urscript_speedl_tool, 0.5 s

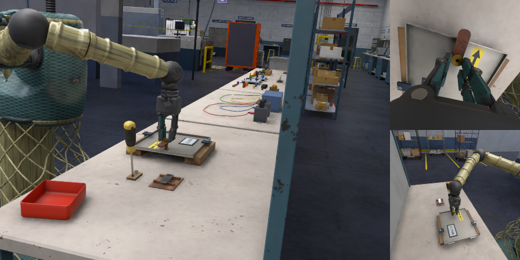R -76 382 1415, 0 100 0, -96 0 28, 25. Camera 466, 2 24 97, 100 -7 0

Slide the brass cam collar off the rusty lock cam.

speedl(in_tool([-0.003, 0.001, -0.018, 0.00, 0.00, 0.00]), a=5)
rq_move(255)
